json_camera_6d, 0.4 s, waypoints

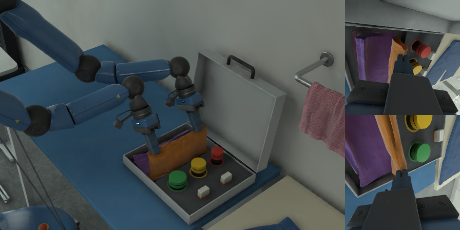R -60 117 1615, 30 92 24, 55 4 -83, 3. L 88 44 1710, 30 92 24, 55 4 -83, 2. Base. Camera 1198, 0 -79 -61
{"right": {"position": [-0.060, 0.117, 1.615], "rotation": [0.777, -0.385, 0.498, 0.552, 0.038, -0.833], "gripper": 0.003}, "left": {"position": [0.088, 0.044, 1.710], "rotation": [0.777, -0.382, 0.500, 0.555, 0.039, -0.831], "gripper": 0.002}, "base": [0.000, 0.000, 0.000]}

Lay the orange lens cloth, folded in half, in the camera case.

{"right": {"position": [-0.081, 0.114, 1.647], "rotation": [0.778, -0.384, 0.497, 0.531, -0.023, -0.847], "gripper": 0.004}, "left": {"position": [0.066, 0.041, 1.742], "rotation": [0.779, -0.379, 0.499, 0.532, -0.019, -0.846], "gripper": 0.003}, "base": [0.000, 0.000, 0.000]}
